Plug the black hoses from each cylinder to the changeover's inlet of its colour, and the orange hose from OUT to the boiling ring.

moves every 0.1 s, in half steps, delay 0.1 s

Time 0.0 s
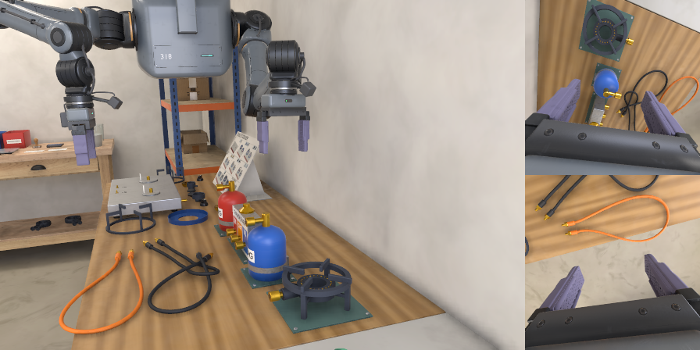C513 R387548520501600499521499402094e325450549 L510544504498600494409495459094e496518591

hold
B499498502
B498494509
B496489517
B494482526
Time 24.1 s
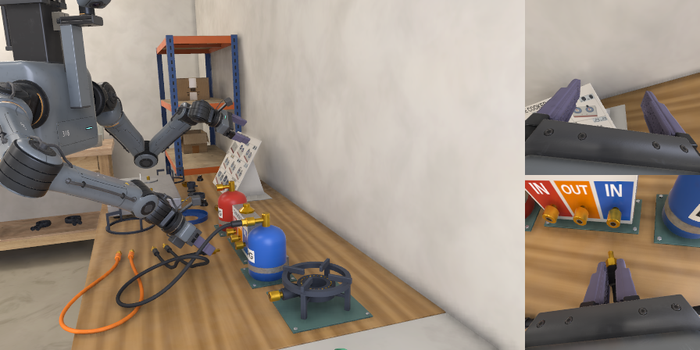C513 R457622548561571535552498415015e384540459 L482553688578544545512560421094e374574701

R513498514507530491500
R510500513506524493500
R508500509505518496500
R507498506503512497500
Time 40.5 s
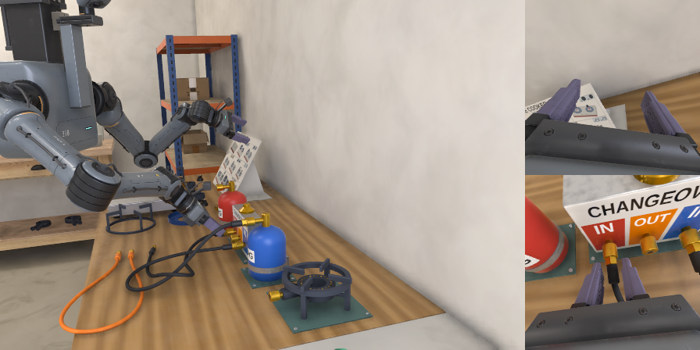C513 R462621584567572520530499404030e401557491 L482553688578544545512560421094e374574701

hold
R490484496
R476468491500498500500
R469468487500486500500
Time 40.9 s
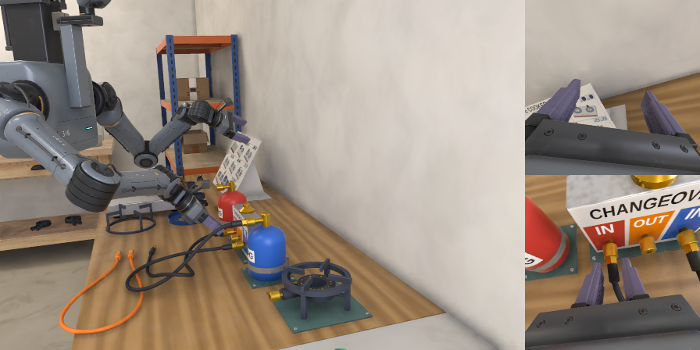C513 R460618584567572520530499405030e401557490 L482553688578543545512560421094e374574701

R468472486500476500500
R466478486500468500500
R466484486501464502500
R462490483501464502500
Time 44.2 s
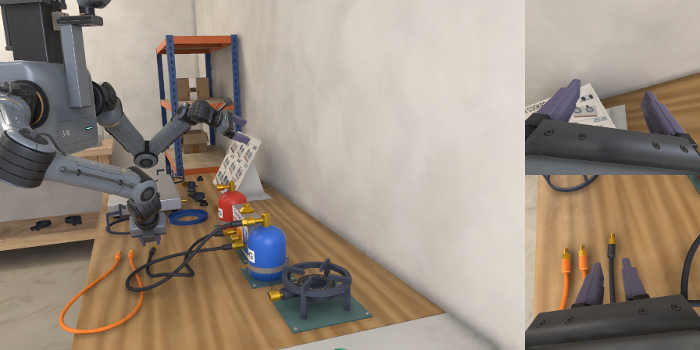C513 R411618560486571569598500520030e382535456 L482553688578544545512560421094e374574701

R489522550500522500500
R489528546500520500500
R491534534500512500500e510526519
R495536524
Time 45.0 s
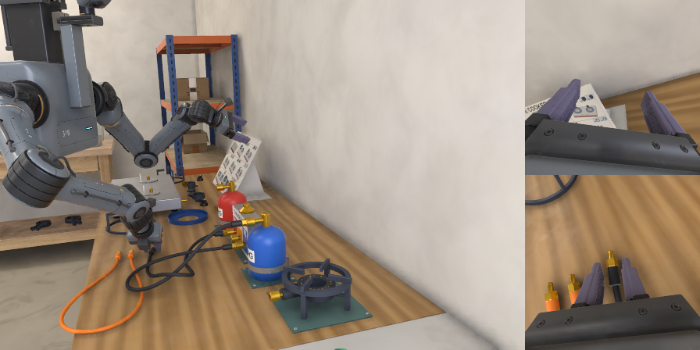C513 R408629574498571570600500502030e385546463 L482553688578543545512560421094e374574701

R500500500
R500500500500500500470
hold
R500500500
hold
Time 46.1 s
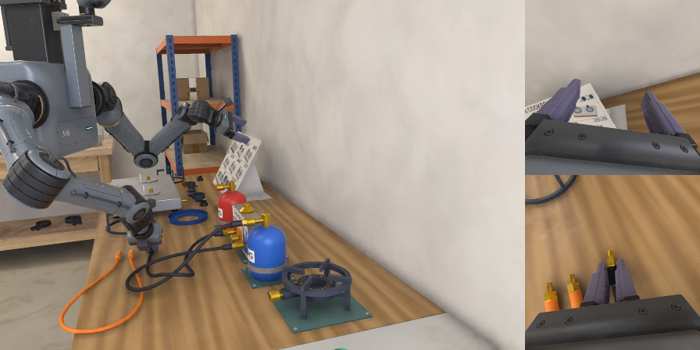C513 R408630574498571570600500502015e384546463 L482553688578544545512560421094e374574701

R510446518500510500500
R512442523500520500500
R514446527498530501500
R517448530498534501500
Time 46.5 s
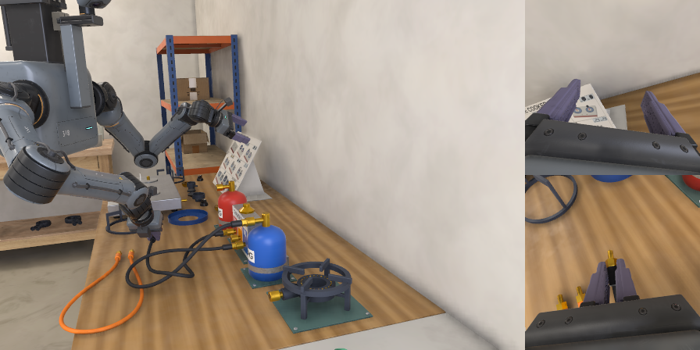C513 R409619578504572570600500495015e385544462 L482553688578543545512560421094e374574701

R519452533500536500500
R521454534500538500500
R520458537500538500500
R522460541500536500500
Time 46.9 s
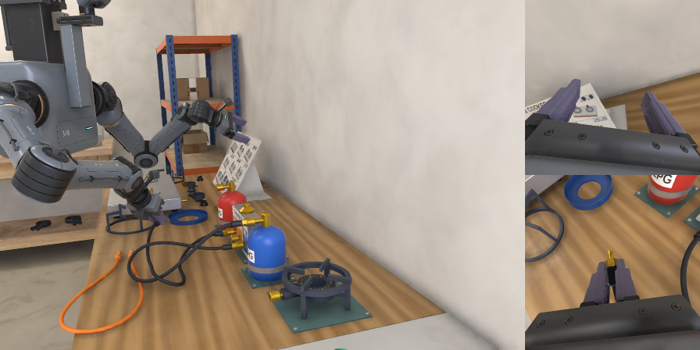C513 R413608585522572566595501468015e388544465 L482553688578544545512560421094e374574701

R522462541500536500500
R522464541498536501500
R520466542498536501500
R523468543498538501500
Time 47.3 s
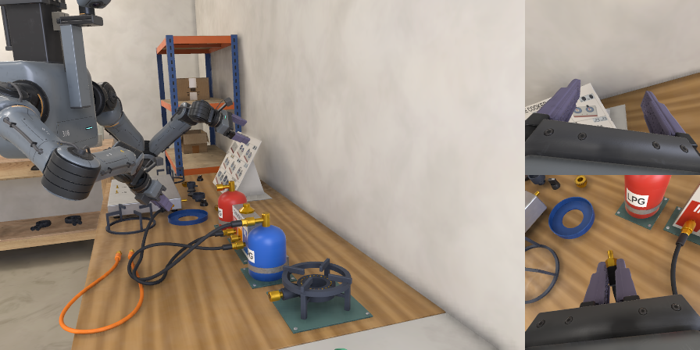C513 R418600594539572557582501443015e398546476 L482553688578544545512560421094e374574701

R523472543498538501500
R523476544498538501500e562484641
R527484547498538501500e560462651
R530494546498536501500e550428648
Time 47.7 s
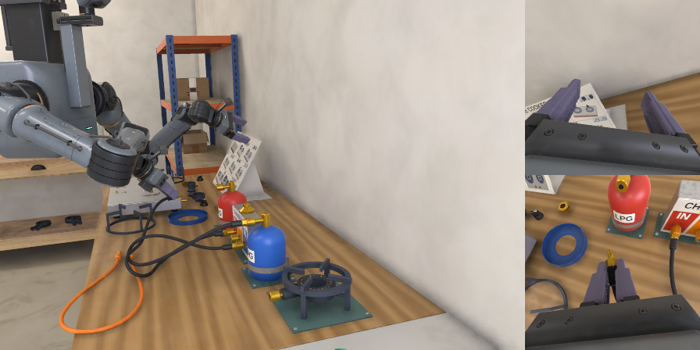C513 R423593603553573544563501423015e412545501 L482553688578543545512560421094e374574701

R540498537498538501500e540398635
R550500526498538501500e523388616
R554498518498532501500e508416584
R549496514498526501500e500446556 Le500504496
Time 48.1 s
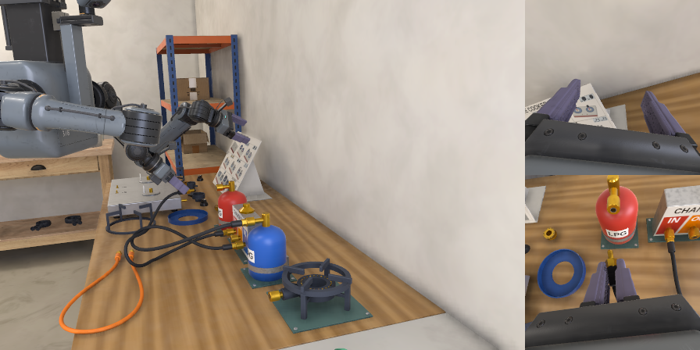C513 R433592613564573525537500407015e421522533 L482553688578543545512560421094e375574701

R541496511500516500500e499454533
R533496512e499460513
R518498507e499480503
R505500502e500492500
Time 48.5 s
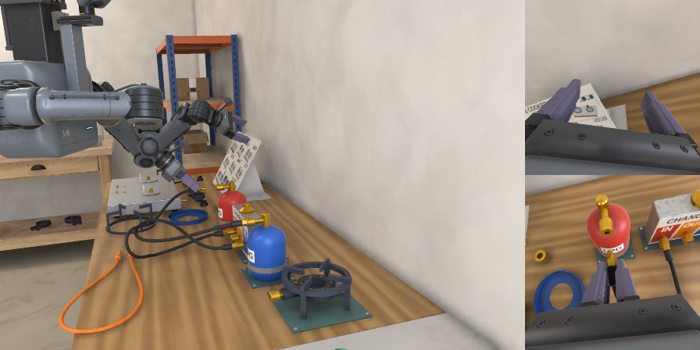C513 R441592615566573519528500404015e421515538 L482553688578543545512560421094e374574701

hold
hold
hold
hold
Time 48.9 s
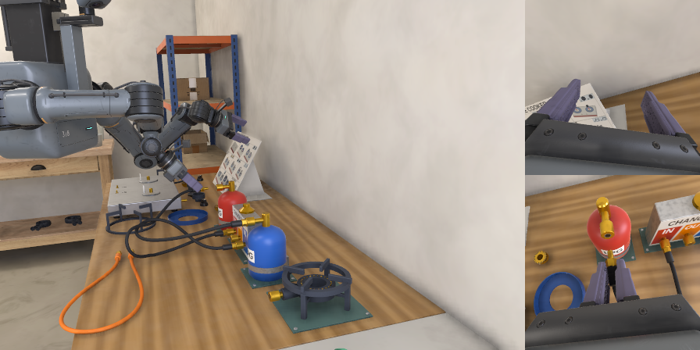C513 R442592615566573519528500404015e421514538 L482553688578544545512560421094e375575701

hold
hold
R510498504
R522498506e502488499
R527498508501500502500e501484497
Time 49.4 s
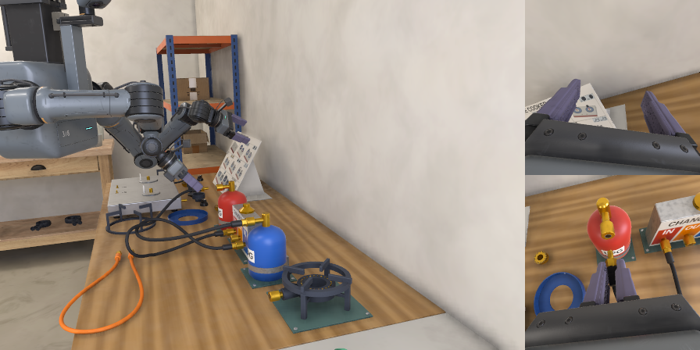C513 R443592615566573519528500404015e421514538 L482553688578544545512560421094e375575701

R525498509
R523500508
R520500507
R517500504
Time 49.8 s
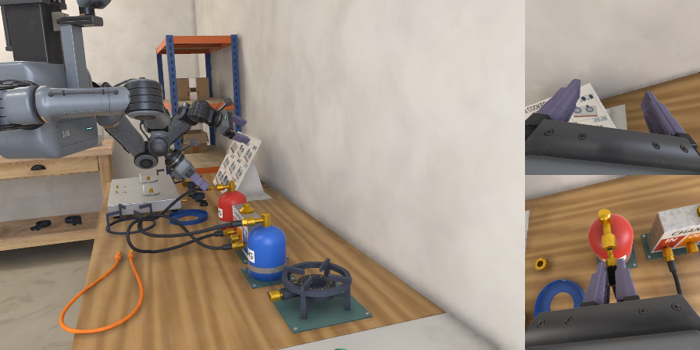C513 R448591617565573519529500404015e421512537 L482553688578544545512560421094e375575701

R517496504
hold
R512496502
hold
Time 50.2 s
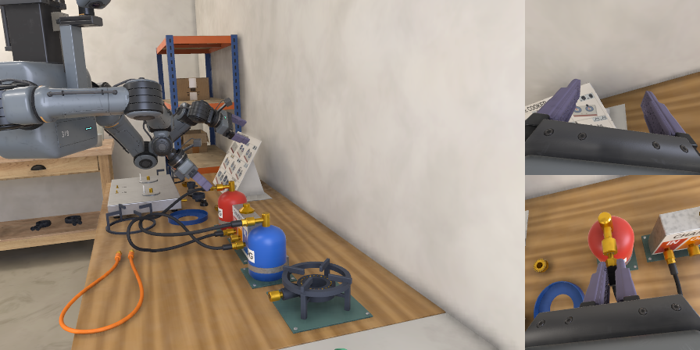C513 R450592617564574519529500404015e421512537 L481553688578544545512560421094e375575701

hold
R523494503
R534494503502502495500
R539492505501502493500
R543490503
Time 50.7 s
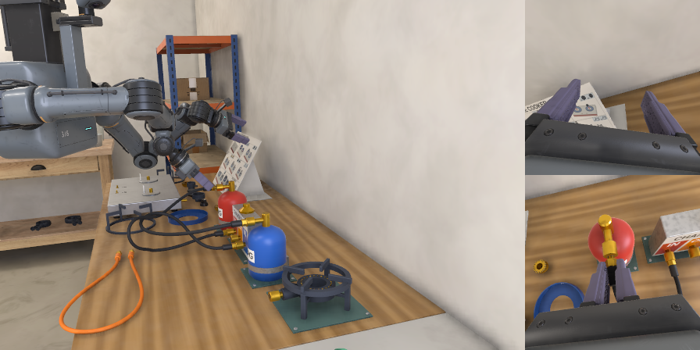C513 R451592618564575520529501404015e421512537 L481553688578544545512560421094e375575701

R547490504
R552490504504504490500
R552490504
hold
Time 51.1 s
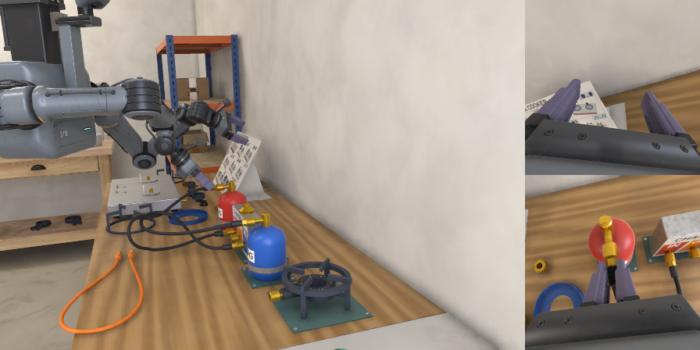C513 R452592618563575520530500405015e421511536 L480554688578544545512560421094e375575701

hold
R530492500501504491500
R517494499
R506496498501504493500
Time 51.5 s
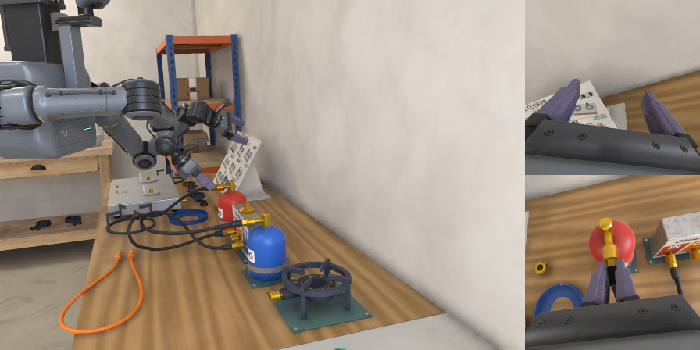C513 R452592618563575520529500404015e421512536 L481554688578544545512560421094e375575701

R497496497500502496500
R494496496
R494496496499502498515
hold
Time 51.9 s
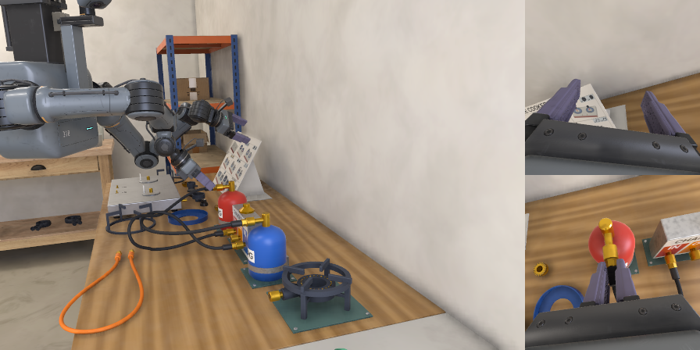C513 R452592618565574520529500404015e421512537 L482553688578543545512560421094e375575701

hold
R495498498500500500500
R500500500
hold
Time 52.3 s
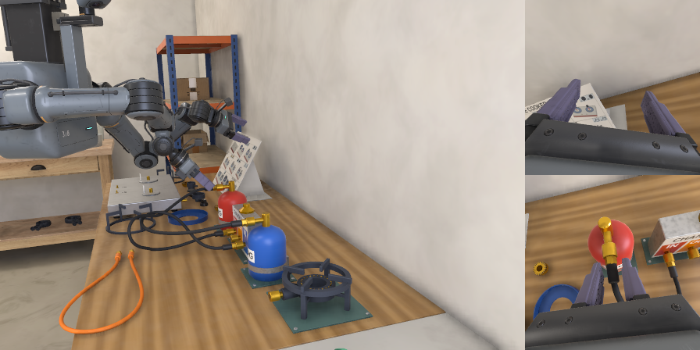C513 R451591618565573519528500404030e421512537 L482553688578544545512560421094e375575701

hold
hold
R488484497
R471470493500498500500
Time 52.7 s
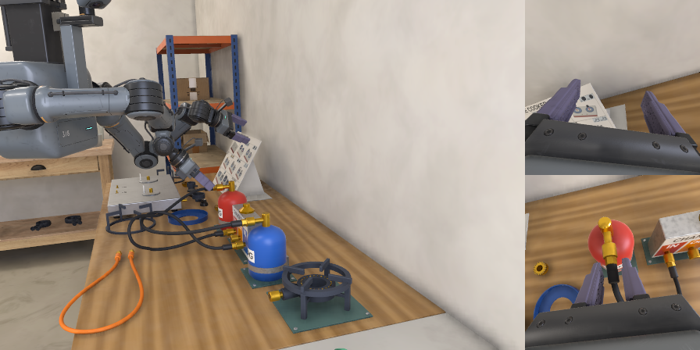C513 R451591617565574519528500404030e421512537 L482553688578544545512560421094e375575701

R450468489500490500500e501468491
R431476486500482500500e499450492
R414502482500476500500e499464492
R410524482500474500500e502498488
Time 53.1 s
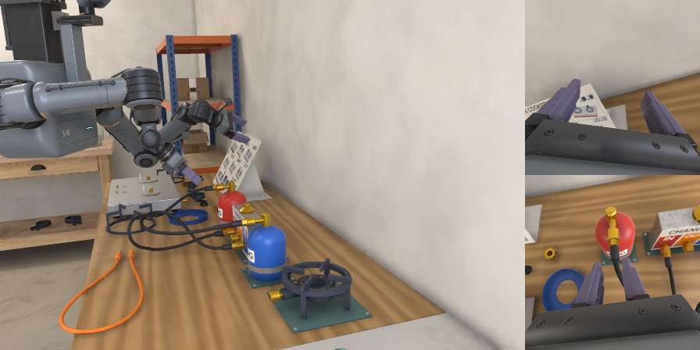C513 R439585615563573526538500407030e421505535 L482553688578543545512560421094e374574701

R441522488500484500500e503526486
R481508495500494500500e506540484
Re503544481
R483510496500494500508e502554480
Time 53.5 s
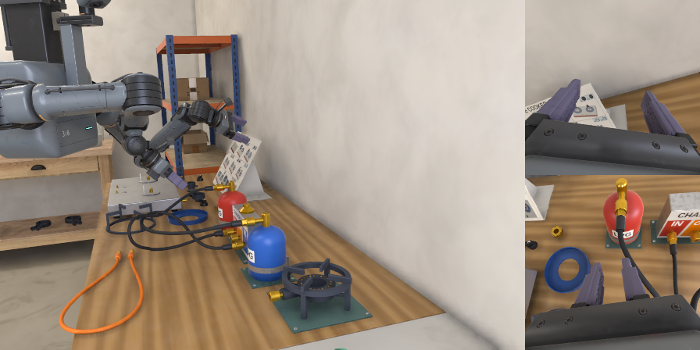C513 R428588613560573532547500412030e422508532 L482553688578544545512560421094e374574701

R441530490500482500500e500556480 Le499500498
R410544484502474499500
R403548476502470499500
R412546472500472500500
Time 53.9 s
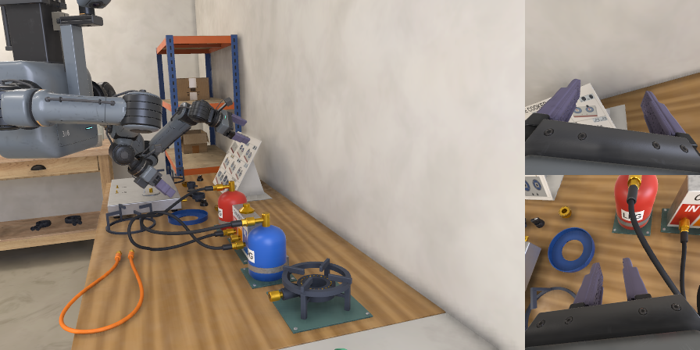C513 R414595610555572541559501419038e422519528 L482553688578544545512560421094e375574701

R428538468500476500500
R438534468502478499500e496508439
R451526471502482499500e496492445
R469516478500488500500e503472477
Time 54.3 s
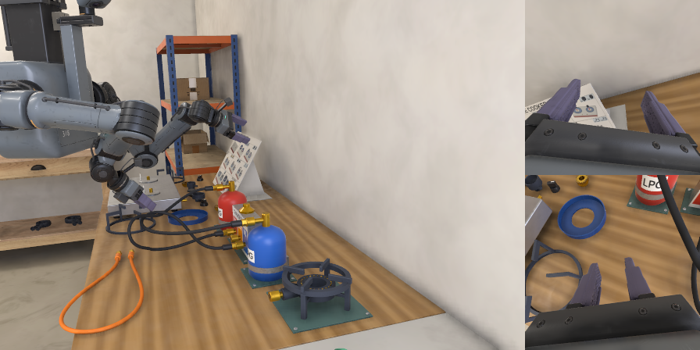C513 R399604603548572551573500431038e421525518 L482553688578544545512560421094e374574701

R483510486500490500500e504454498
R486508488501492502500e507448512
R487508484501494502500
R483508486500494500500
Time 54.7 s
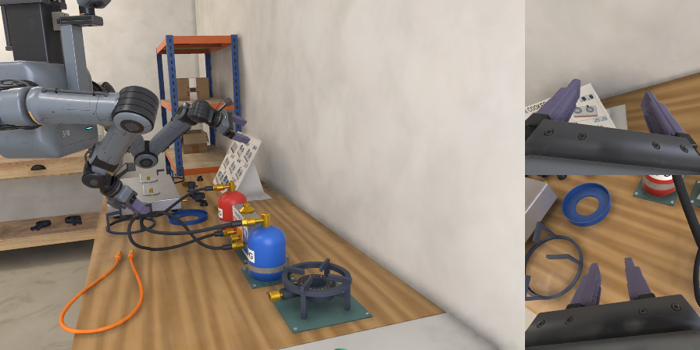C513 R394606600544572554577500436038e422517516 L482553688578544545512560421094e374574701

R484508487502492499500
R485506489503492501500e499490507
R487504490503494501500e490582400
R486510478500494500500e466634338
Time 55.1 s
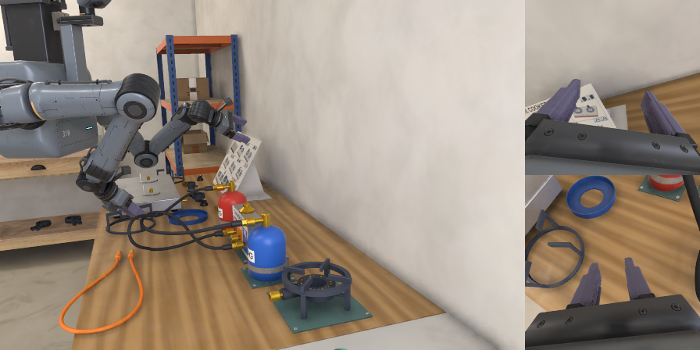C513 R391608597541572556580501441038e422510522 L482553688578543545512560421094e374574701

R481518456499488498500e440624339
R477522447501482497500e421592347
R477522440501478497500e407556355
R479524424501476497500e393516350
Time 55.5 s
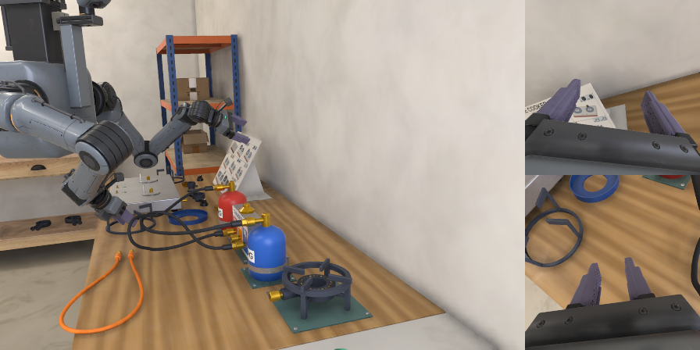C513 R386612587535572560586500449038e411535488 L482553688578544545512560421094e374574701

R480526408502472499500e376480353
R484526400502470499500e369456367
R489522398502470499500e367446392
R501512410500474500500e383450424
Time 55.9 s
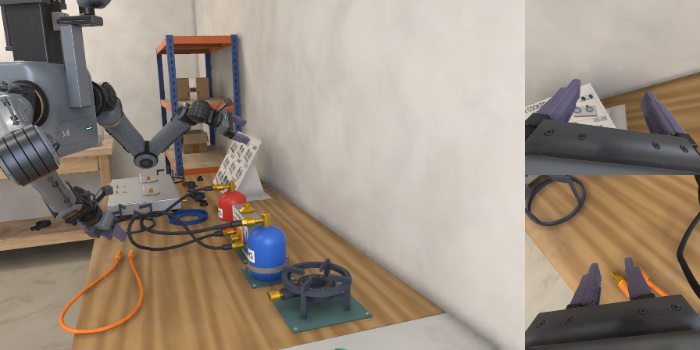C513 R382618567523571567595500468038e384533457 L482553688578544545512560421094e374575701

R514504426500478500500e407460451
R523496453500484500500e444476476
R527490476501490502500e475488491
R518492492e492494497
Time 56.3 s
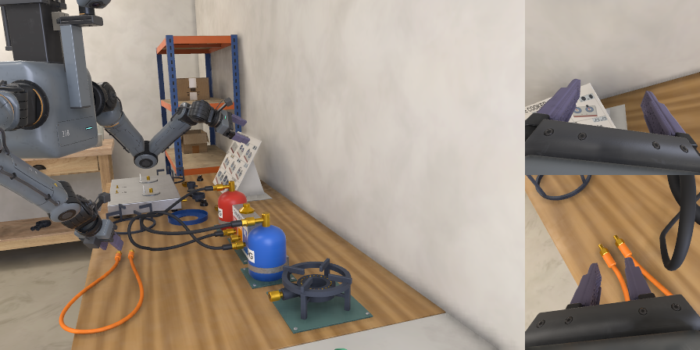C513 R385618553513570570598499482038e364525445 L482553688578544545512560421094e375574701

R506498499498498501500e497502499
Re501504502
R500500500
R503500503
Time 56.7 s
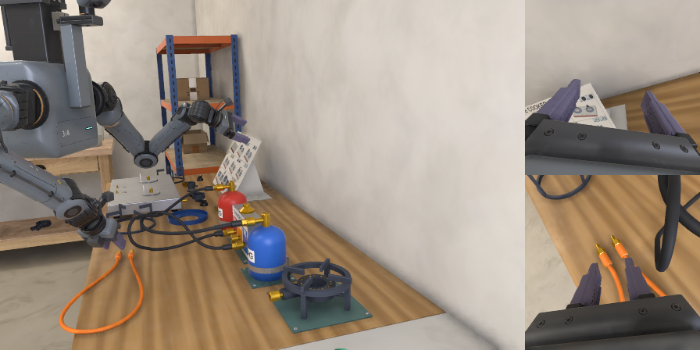C513 R387617553511571569599500484038e362524444 L482553688578544545512560421094e374574701

R512506517502502499500
R519512535502506499500e531532517
R528522549502508499500e534552523
R530530555504508498500e535562531
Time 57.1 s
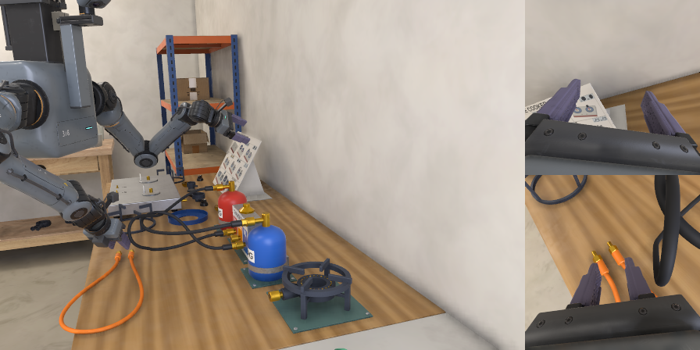C513 R390619558514570570598500481038e366527446 L482553688578544545512560421094e374574701

R523536544502506499500e524558527
R513538529e519546524
R506532515e516526517
R505522507e511514511
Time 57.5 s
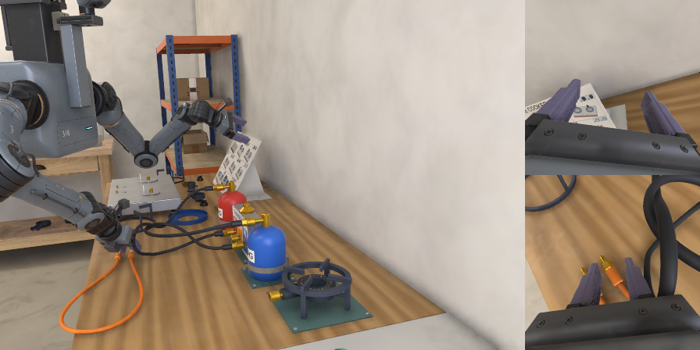C513 R394627566516569570597500478038e372539452 L482553688578544545512560421094e375574701

R501512502e504506505
hold
hold
R501502502500500500462
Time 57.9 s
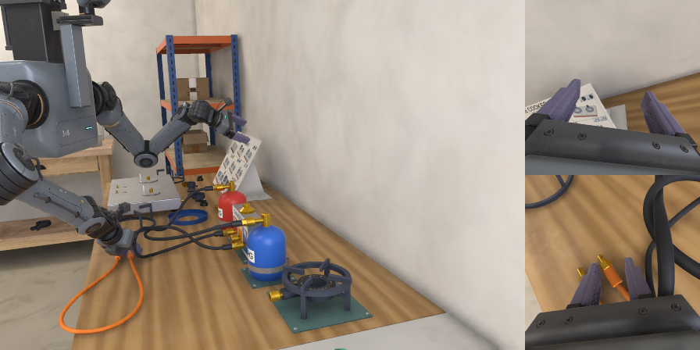C513 R394629567517569570597500477038e374541453 L482553688578544545512560421094e374574701

hold
R501500502
hold
hold
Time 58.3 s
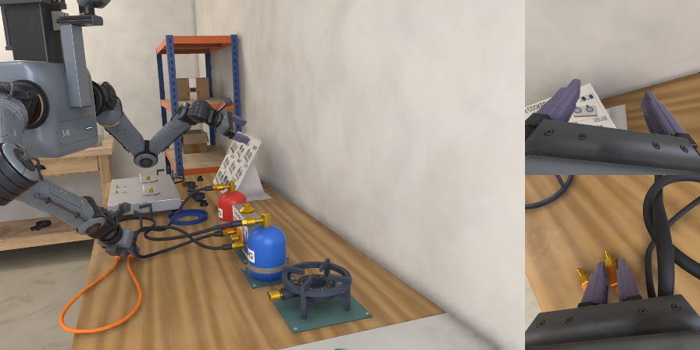C513 R394629567517569570597499477016e374541454 L482553688578544545512560421094e374574701

hold
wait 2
R491482493503496501500
R480462484504492500500
R476444473506486499500
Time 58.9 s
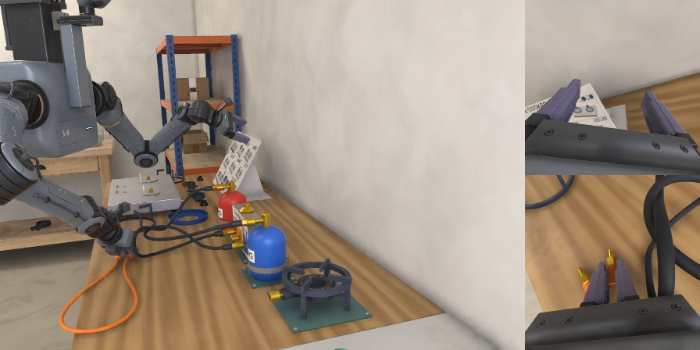C513 R394628566516569571598500478015e373540453 L482553688578543545512560421094e374574701

R476430465508482499500
R484418452506484499500
R494412444504488500500
R510410446503492501500
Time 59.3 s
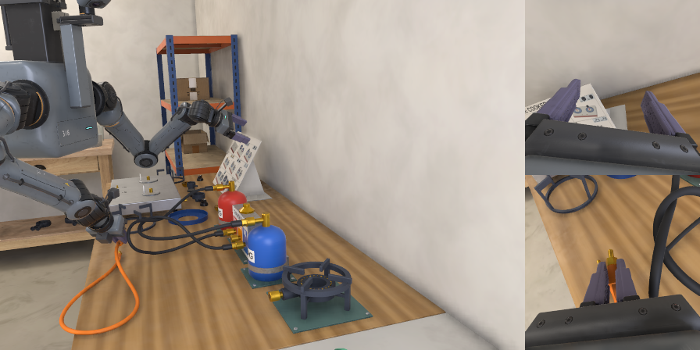C513 R389613559508565575599500489015e361529445 L482553688578543545512560421094e374574701

R523410453
R544414466498502501500
R560424479498510501500
R571446498500522500500
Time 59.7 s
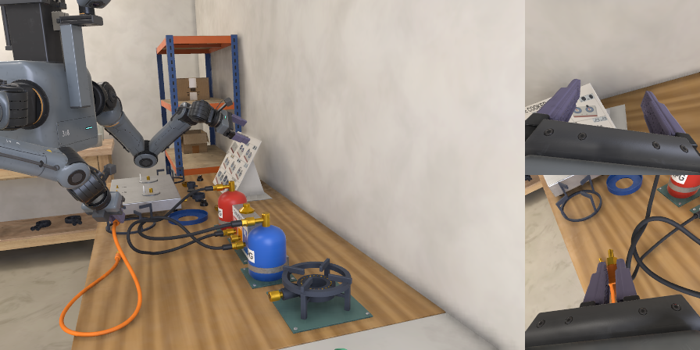C513 R394593548506565576600500492015e347518440 L482553688578544545512560421094e374574701

R578468515500532500500
R578488519500536500500e549494507
R576504515498538501500e552498510
R574514514497538499500
